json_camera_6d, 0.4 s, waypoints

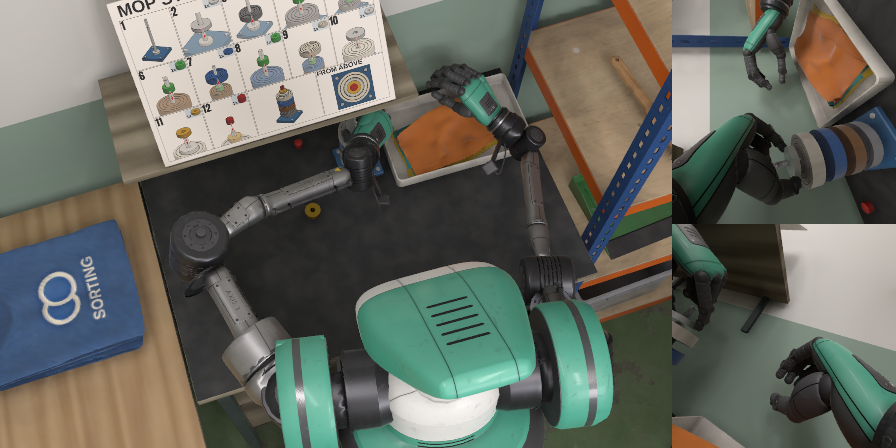R 208 -282 1845, -76 -33 55, -28 -60 -75, 20, tips 15 29 124, 21 64 125, 4 65 125, -12 64 122, -28 67 109. L 44 -200 1782, -44 -27 86, -79 57 -22, 24, tips 16 -19 124, 15 -72 126, 6 -45 63, -10 -43 55, -22 -42 51. Base. Camera 1709, -4 -41 -91
{"right": {"position": [0.208, -0.282, 1.845], "rotation": [-0.582, 0.725, -0.369, -0.278, -0.603, -0.748], "gripper": 0.020, "thumb": [0.015, 0.029, 0.124], "index": [0.021, 0.064, 0.125], "middle": [0.004, 0.065, 0.125], "ring": [-0.012, 0.064, 0.122], "little": [-0.028, 0.067, 0.109]}, "left": {"position": [0.044, -0.200, 1.782], "rotation": [0.432, 0.771, 0.468, -0.788, 0.575, -0.220], "gripper": 0.024, "thumb": [0.016, -0.019, 0.124], "index": [0.015, -0.072, 0.126], "middle": [0.006, -0.045, 0.063], "ring": [-0.010, -0.043, 0.055], "little": [-0.022, -0.042, 0.051]}, "base": [0.000, 0.000, 0.000]}

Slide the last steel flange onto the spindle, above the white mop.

{"right": {"position": [0.207, -0.282, 1.845], "rotation": [-0.582, 0.725, -0.369, -0.278, -0.603, -0.748], "gripper": 0.020, "thumb": [0.015, 0.029, 0.125], "index": [0.021, 0.064, 0.125], "middle": [0.004, 0.065, 0.125], "ring": [-0.012, 0.065, 0.122], "little": [-0.028, 0.067, 0.109]}, "left": {"position": [0.045, -0.195, 1.791], "rotation": [0.432, 0.770, 0.469, -0.788, 0.576, -0.220], "gripper": 0.010, "thumb": [0.015, -0.027, 0.123], "index": [0.016, -0.063, 0.124], "middle": [0.006, -0.045, 0.063], "ring": [-0.010, -0.043, 0.056], "little": [-0.022, -0.042, 0.051]}, "base": [0.000, 0.000, 0.000]}
